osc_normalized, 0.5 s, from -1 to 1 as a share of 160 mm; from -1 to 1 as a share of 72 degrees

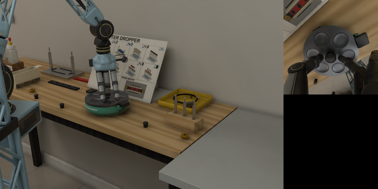R 502 -259 88, 0 0 -100, -90 -44 0, 46, tips 0 -35 176, 30 122 159, 0 34 178, -30 122 159. Camera -886 -757 636, 91 22 -36, 22 -97 -3

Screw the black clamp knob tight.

[0.001, -0.002, 0.003, 0.000, -0.001, 0.718, 0.40, 0.000, 0.000, 0.000, 0.000, 0.000, 0.000, 0.000, 0.000, 0.000, 0.000, 0.007, -0.005]
